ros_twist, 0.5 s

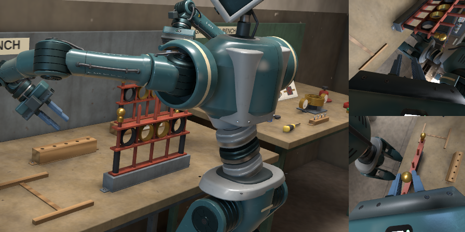R 340 -71 406, -30 49 -82, 86 51 -1, 27. L 387 339 238, -52 -58 -62, -39 -49 78, 26. Base. Camera -728 1134 700, 62 -73 -29, -73 -67 12

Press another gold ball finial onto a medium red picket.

right_twist: {linear: {x: -0.004, y: 0.182, z: -0.124}, angular: {x: 0.00, y: 0.00, z: 0.00}}
right_gripper: {position: 0.000}
left_twist: {linear: {x: 0.000, y: 0.000, z: 0.000}, angular: {x: 0.00, y: 0.00, z: 0.00}}
left_gripper: {position: 0.026}
cmd_vel: {linear: {x: 0.000, y: 0.000}, angular: {z: 0.000}}
